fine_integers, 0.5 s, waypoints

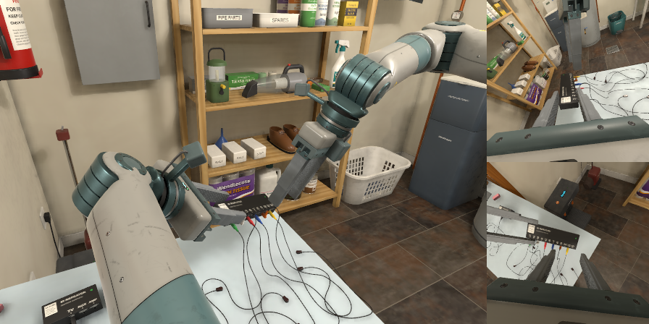R 601 -273 949, 41 9 -91, -34 -91 -24, 62. L 691 -191 951, -27 -78 -56, -81 50 -31, 44. Camera 516 259 1293, 28 -85 -45, -95 -32 2
60074,-27296,94896,-28494,5905,-5896,6245,69134,-19097,95082,9628,-21130,8965,4438

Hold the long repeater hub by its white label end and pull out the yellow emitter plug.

59965,-27058,94791,-28183,7311,-5532,6245,69128,-19107,95113,9618,-21104,8978,3436
